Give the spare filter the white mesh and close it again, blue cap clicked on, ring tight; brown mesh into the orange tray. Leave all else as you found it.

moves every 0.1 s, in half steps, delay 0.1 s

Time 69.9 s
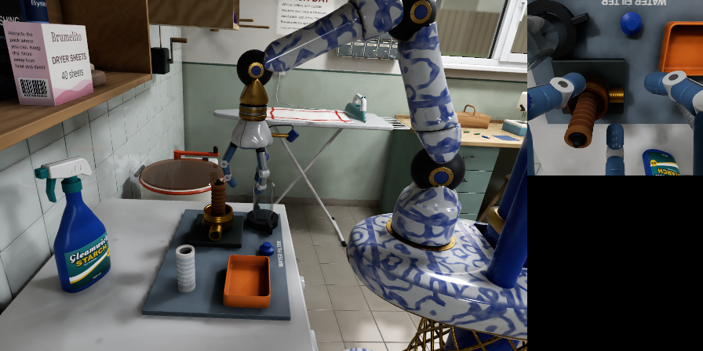C522 R492576433501600500451500413059t500462646i533519647m468519647e569486439

R418502550
R435502541
R454502529
R474500517
R490500506
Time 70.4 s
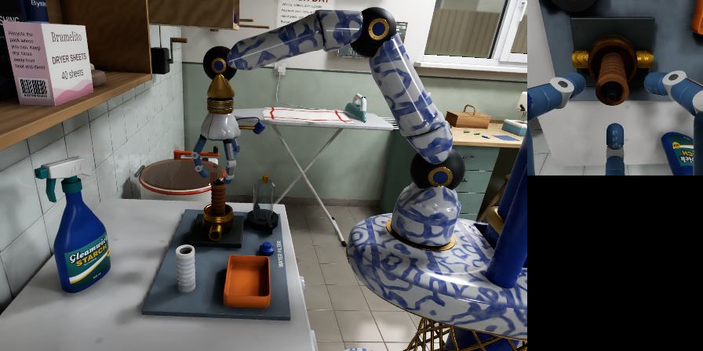C522 R477576442501600500451500413059t500462646i533519647m468519647e557493443

hold
R500500500
Ri498499500m501499500
R500510500t500504501i495497500m505497500
R500526500
R500540500t500504501i495497500m505497500
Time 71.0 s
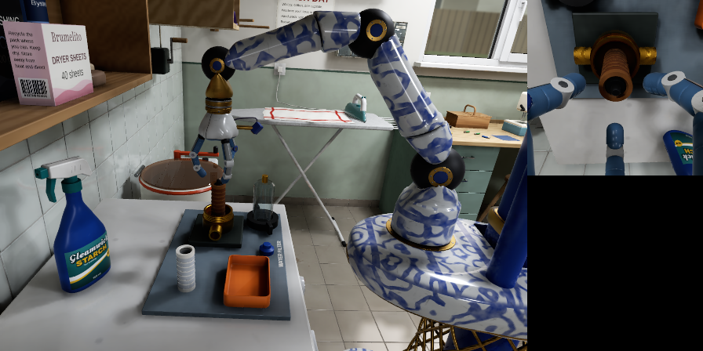C522 R477577442500600500451500413054t500464647i530517647m470517647e556494444

R500546500t500506500i495497500m505497500
R501538498499500502500t500506500i495497500m505497500
R501528498t500506500i495497500m505497500
R500516500t500506500i495497500m505497500
Rt500506500i495497500m505497500
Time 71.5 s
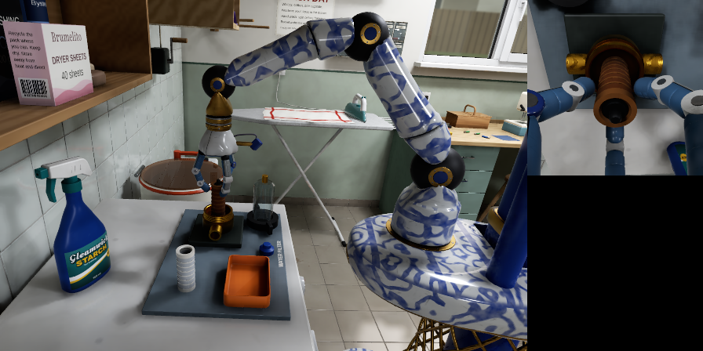C522 R477587442500600500451500413035t500474647i522513647m478512647e554495444

Rt500506500i495497500m505497500
Rt500502499i498499499m502499499
Rt500508496i490494495m510495495
Rt500514494i483490491m517490491
Rt500517492i479488488m520488488
